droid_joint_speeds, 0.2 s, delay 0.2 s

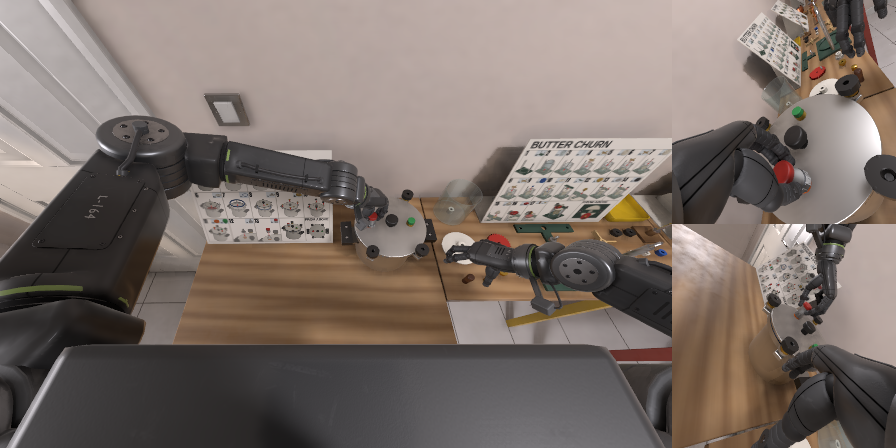R joints 90 105 -121 134 85 -33 -27, 307 -310 172, 0 0 -100, 66 75 1, 81, tips 12 -8 104, 20 86 105, 5 86 106, -9 33 56, -18 32 50. L joints 86 16 -109 102 56 -41 44, 450 -98 180, 0 0 -100, -51 86 0, 18, tips 13 -24 104, 20 -54 105, 5 -56 105, -9 -36 47, -18 -35 43. Torso joints 873. Base. Head 0 58. Camera 122 -2 679, 53 0 -85, 0 -100 0

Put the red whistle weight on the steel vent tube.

[0.00, 0.00, 0.00, 0.00, 0.00, 0.00, 0.00, 0.00, 0.000, 0.000, 0.000, 0.000, 0.000, 0.000, 0.000, 0.000, 0.000, 0.000, 0.000, 0.000, 0.000, 0.000, 0.000, 0.00, 0.00, 0.00, 0.00, 0.00, 0.00, 0.00, 0.68, 0.000, 0.025, 0.001, 0.000, -0.019, 0.000, 0.000, -0.019, 0.001, 0.000, 0.000, 0.000, 0.000, 0.000, 0.000, 0.000, 0.000, 0.000, 0.00, 0.00, 0.00]
